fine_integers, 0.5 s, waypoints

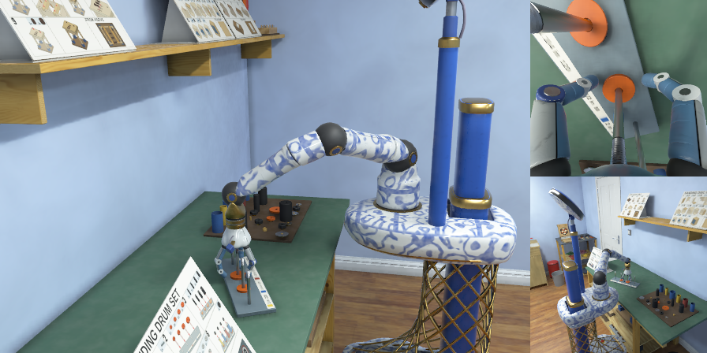R 529 318 35, 0 -1 -100, 92 -40 0, 67, tips 0 -40 147, 38 22 147, -35 21 146. Base. Camera 43 1728 772, 26 -93 -28, -97 -26 -3
52871,31753,3483,26229,17220,-93,6713,0,-3970,14669,3815,2194,14681,-3548,2051,14642,0,0,0

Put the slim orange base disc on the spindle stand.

53003,29935,10750,26297,17121,-48,5422,0,-3353,14670,3126,1734,14671,-3036,1738,14692,0,-4,-1
